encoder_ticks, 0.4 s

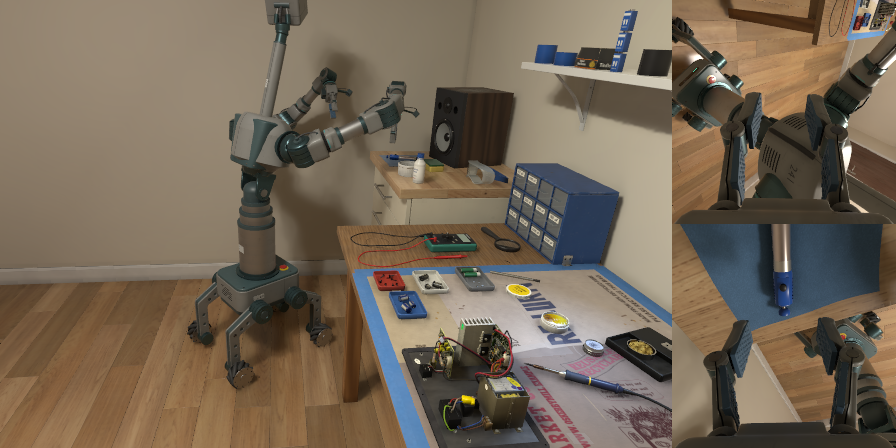R joints 134 33 -103 74 -67 99 -89, 605 -215 967, -1 1 -100, -78 -63 0, 59. L joints 100 22 -40 90 123 -102 -125, 451 23 1066, -37 -66 -66, -33 -57 75, 40. Torso joints 160. Base. Camera -945 -1587 1394, 61 69 -38, 76 -65 3
3571,2421,874,2886,1282,3180,1035,59,3185,2300,1597,3074,3447,885,624,40,160,0,0,2048

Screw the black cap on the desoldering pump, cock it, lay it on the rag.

3587,2408,885,2871,1293,3206,1041,60,3185,2299,1597,3074,3446,885,624,40,160,0,0,2048
